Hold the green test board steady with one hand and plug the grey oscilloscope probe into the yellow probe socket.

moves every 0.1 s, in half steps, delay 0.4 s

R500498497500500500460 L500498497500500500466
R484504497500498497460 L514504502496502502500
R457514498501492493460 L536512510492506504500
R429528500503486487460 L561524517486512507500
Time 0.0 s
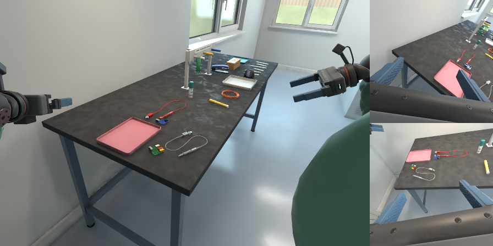C531 R593563410418549529531495595110e680649361 L408570386496535593600497505110e380653270

R405540501503480481460e467486540 L582536524482518509500
R391546499501476480500e450488550 L595542527480522512500
R388550500503474481500e439494551 L599544528480524512500
R392552498503474481500e433500548 L599544526478526510500
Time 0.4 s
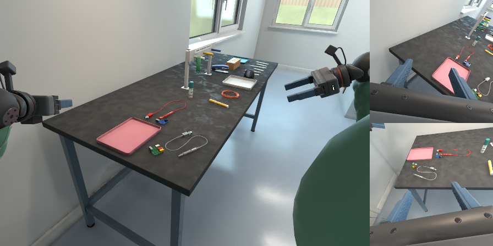C531 R585566410419553525525493596062e679647364 L415573388499541591600500501076e380652274

R396552496501472483500e427502546 L596546523479528509500
R398552497501470483500e441492542 L591548522479530509500
R396558496500466484500e457478539 L594552522479532509500
R403560497499466486500e448488534 L590552521482534506500
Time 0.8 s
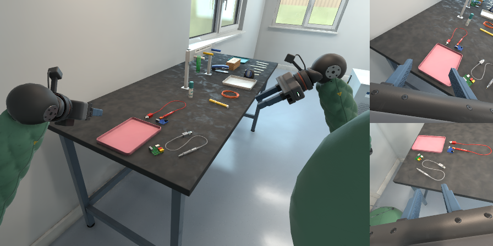C531 R561578410424564511506489599041e667645374 L436583395510555583598507484076e383649285

R406566497499464486500 L588554519481536505500
R410566495498462487500e437498531 L581556519482538503500e537516539
R413570495496460489500e446490530 L580560517485540503500e540522536
R427566496494462492500e442502522 L568556513487538500500e536522525
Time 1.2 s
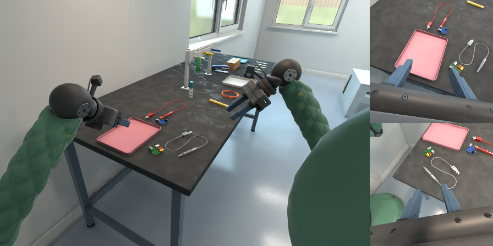C531 R540591410432573494481490598041e656642382 L455595401524567570591509460076e389649295

R437564494494464495500e443508518 L559550511488536498500e533520520
R453550494495470496500e469492515 L543540505491530498500
R467538496497478497500e484488513 L531530503494522498500
R484518497498488499500 L517514501497512497500
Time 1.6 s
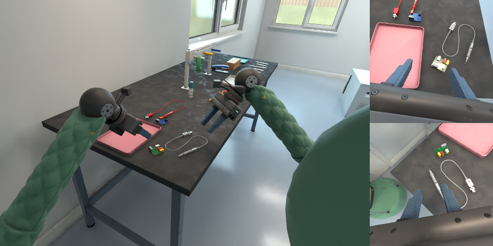C531 R522606410443578473453496588041e644642388 L472608405540575553577504436076e396652303

R494504498 L507504498
L500498497500502500500
R500498497500500500500
hold
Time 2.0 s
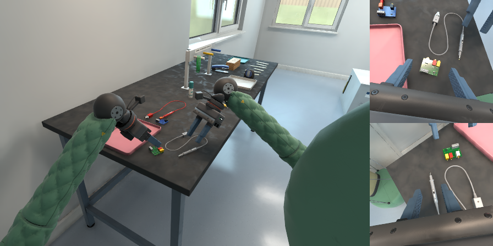C531 R515615409450578462439500579041e639640391 L479615406549577541565500424076e400655305

hold
R501496498 L501496498
R500494497 L500494497
R500494497
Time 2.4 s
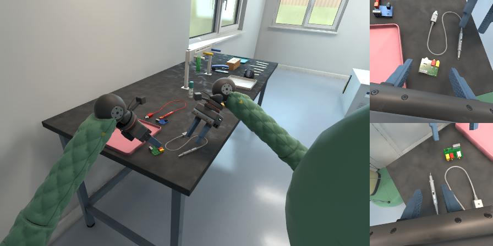C531 R514615409450578461439500579041e639640391 L479615406549577541564500423076e400655305

hold
hold
R497512495500500500483 L506510502500502500486
R495528493 L510526506500504500500
R495538493 L510538506500506500500
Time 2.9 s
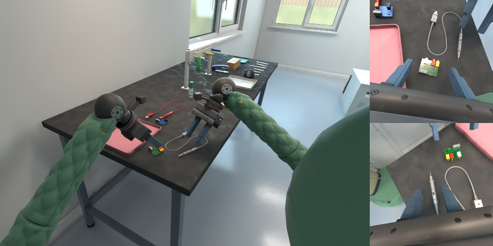C531 R514615409450578461439500579041e639640391 L479615406549577541564500423076e400654305

R497538495 L509540505503508500500
R497536495 L506536502
R498530496 L503530500500504500500
R498520499 L500520497
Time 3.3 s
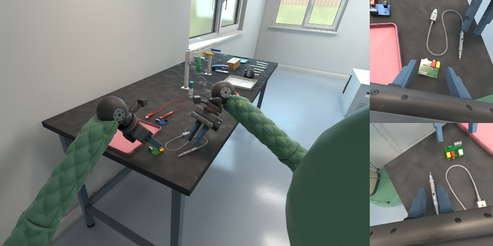C531 R514620408450578461439500579024e640643389 L480620407550577540562500422062e401656304

R498512499 L500512497
hold
hold
hold
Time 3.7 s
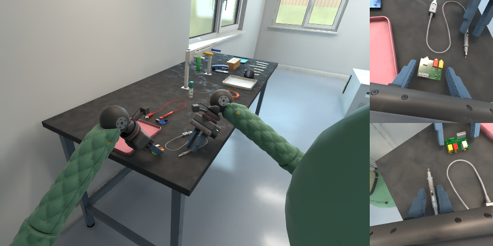C531 R513627408450578461439500579024e641646387 L481627408552577538559500420062e401659301

R501498498500502500476 L500498497500500500460
L501498498500500500460
L501496498500500500460
L500496497500500500460
L500498497500500500490e509508502
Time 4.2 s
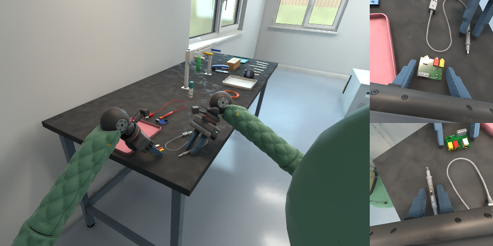C531 R513628408450578461439500579024e642646386 L481627408552577538560500420062e401660301

L498498499500500500490
R498486499 L500496500500500500490
R496468502
R483458517
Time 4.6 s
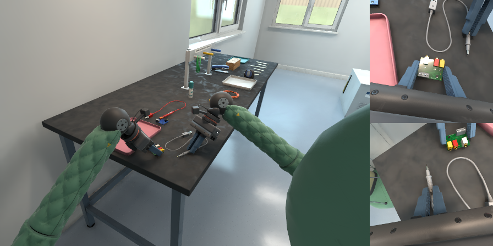C531 R513628408450578462439500579008e642646386 L481628408552577538560500420049e401660301

R467462540501500498500
R457482545503500497500
R455508538 L500498497
R465524520503502500500
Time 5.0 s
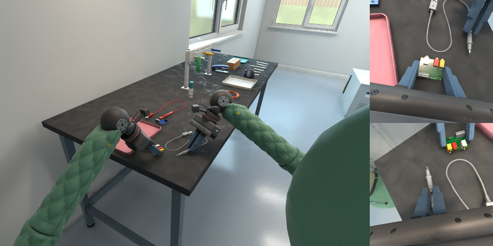C531 R513624409450578462439500580008e639644389 L481627408551577538560500420049e402660301

R478526505503502500500
R488518495
hold
hold
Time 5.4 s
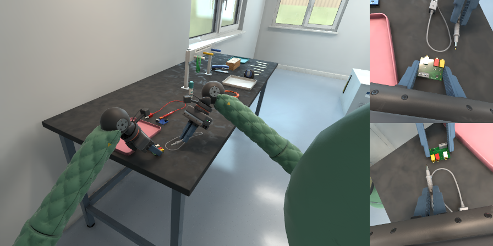C531 R504623417451579462439501579008e630641393 L481628408552577538559500420049e402660301

R501498498
hold
R500498497
R497498495501500498500
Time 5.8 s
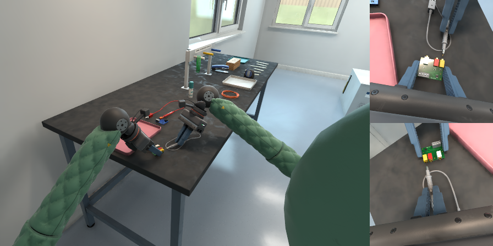C531 R502626417451579463440500580008e629642392 L481628408552577538560500420049e402660301

R495498493
R492496494
R491496492
R491496492
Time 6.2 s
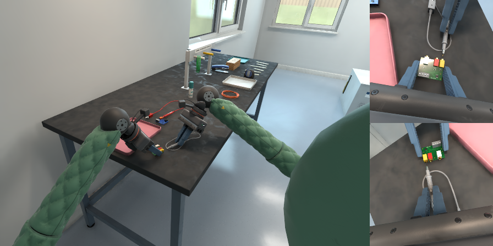C531 R502627417451579463440500580008e629642392 L481628408552577538560500420049e402660301

R492496491
R491496489
R488498490
R489498491
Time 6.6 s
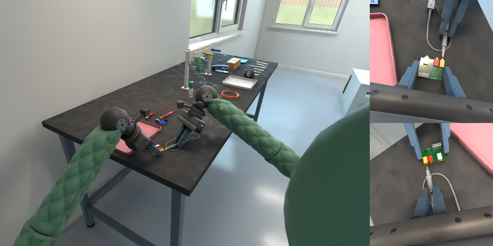C531 R500627416452580464440500580008e628642393 L481628408552577538560500420049e402660301

R489498491
R488498487
R491498489
R498498496
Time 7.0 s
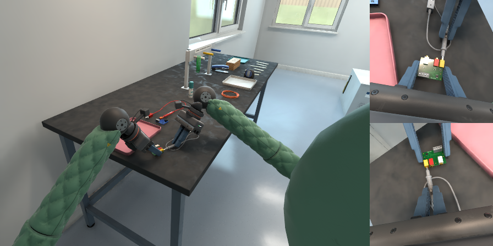C531 R498626415452580464440500580008e627642393 L481628408551577538559500420049e401660301

Re490510497
R501498498
hold
hold
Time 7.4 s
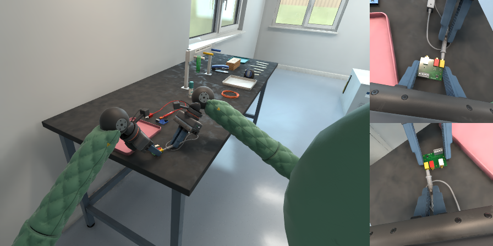C531 R497626414452580464440500580008e626642393 L481627408551577538559500419049e401660301

R500496497500500500526 L501496498501500498525
hold
hold
hold
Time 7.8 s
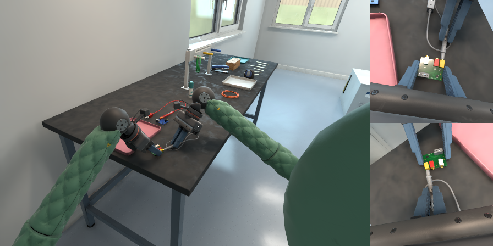C531 R497627414452580464440500580008e626643392 L481628408551577538559500420049e402660301

R501494498 L500494497
R504474501 L495474496
R510450506 L489448491
R523424517 L476424479
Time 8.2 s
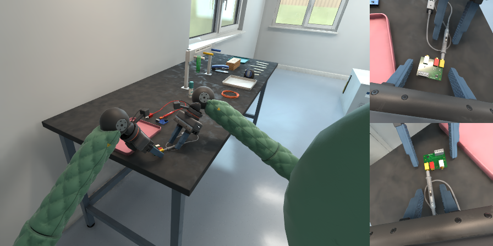C531 R497626414452580464440500580034e626643393 L481627408552576538559500420074e402661301

R535414524 L463414469e477462512
R539422525e525438523 L460424469e478468505
R533442523e531438519 L467442474e482476500
R522466514 L480468483e490488499
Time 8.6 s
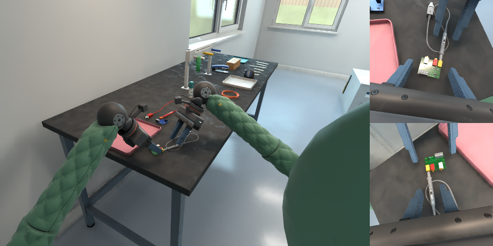C531 R500617416452580464440500580034e626638395 L479618406552576538559500420074e399656303

R507488504 Le497498500
hold
hold
hold
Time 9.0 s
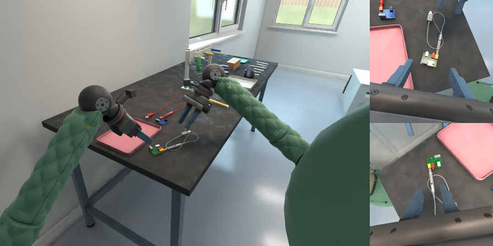C531 R506605421452580464440500580034e631627399 L472606401552576538560500420074e395650303

hold
hold
L503496497
hold
hold
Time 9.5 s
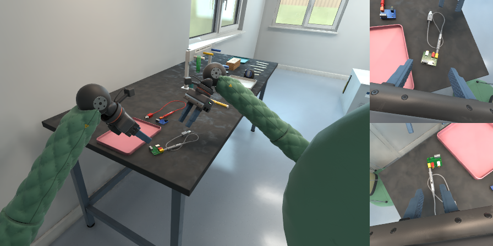C531 R506605421452580464440500580034e631627399 L472606401552576538559500420074e394650303

hold
hold
hold
hold
hold
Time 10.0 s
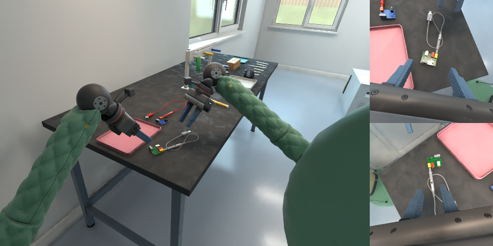C531 R506605421452580464440500580034e631627399 L472606401552576538559500420074e394650303

hold
hold
hold
hold
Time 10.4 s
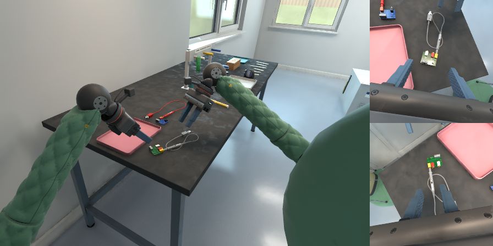C531 R506605421452580464440500580034e631627399 L472606401552576538559500420074e394650303

hold
hold
hold
hold
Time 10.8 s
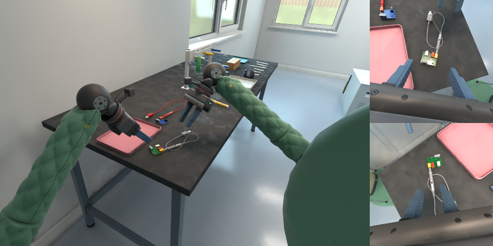C531 R506605421452580464440500580034e631627399 L472606401552576538559500420074e394650303

done
